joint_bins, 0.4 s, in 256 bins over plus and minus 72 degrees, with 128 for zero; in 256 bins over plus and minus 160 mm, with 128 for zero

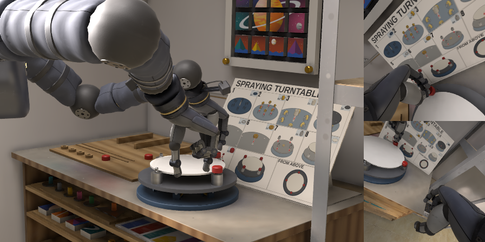R joints 95 69 -115 136 -139 57 -111, 430 -215 150, 0 0 -100, 97 25 0, 36, tips 15 12 124, 15 81 125, 6 43 75, -10 40 66, -22 39 59. L joints 47 12 -48 86 6 -99 69, 622 106 112, 0 0 -100, -87 -50 0, 0, tips 16 -41 123, 23 -54 125, 6 -55 124, -10 -41 58, -21 -41 52. Torso joints 708. Base. Camera 5 -1280 461, 35 92 -18, 94 -35 1

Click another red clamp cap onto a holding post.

128 128 128 128 128 128 128 95 128 128 128 128 128 128 128 128 128 128 128 128 128 128 128 124 140 133 140 130 121 132 111 127 144 129 128 114 128 128 114 129 128 129 133 128 130 132 128 128 128 128
